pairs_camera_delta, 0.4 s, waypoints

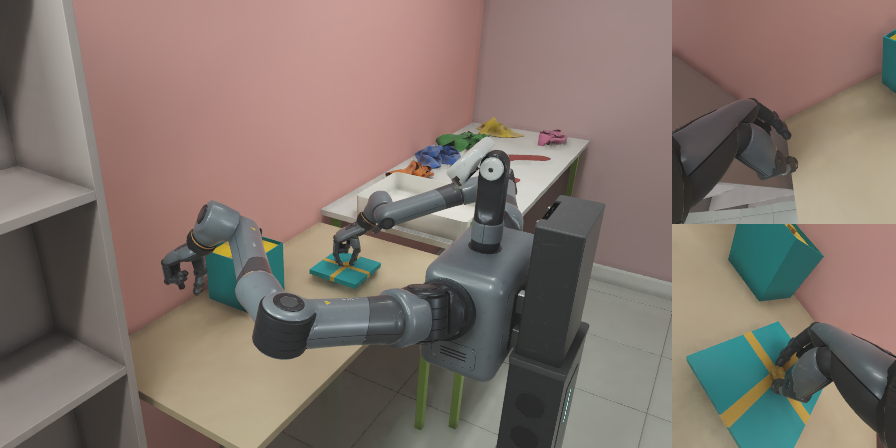R 30 117 1889, -1 91 42, -99 -7 12, 9, tips 16 27 124, 25 62 125, 6 43 70, -13 41 62. L -345 146 1372, -1 91 42, 94 15 -30, 16, tips 17 -24 124, 26 -69 125, 6 -43 75, -13 -40 66. Base. Camera 1698, 1 -91 -42

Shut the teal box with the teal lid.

R: position x=-34 y=-96 z=-59 rotation rx=-0.1 ry=+0.3 rz=-0.5 grip=-9 thumb thumb_x=+2 thumb_y=+6 thumb_z=-1 index index_x=+0 index_y=-5 index_z=-1 middle middle_x=+0 middle_y=+0 middle_z=-1 ring ring_x=+0 ring_y=+0 ring_z=-1 | L: position x=+0 y=+0 z=+0 grip=+1 thumb thumb_x=+0 thumb_y=+0 thumb_z=+0 index index_x=+0 index_y=+1 index_z=+0 middle middle_x=+0 middle_y=+0 middle_z=+0 ring ring_x=+0 ring_y=+0 ring_z=+0 | base forward=+0 left=+0 turn_left=+0.0
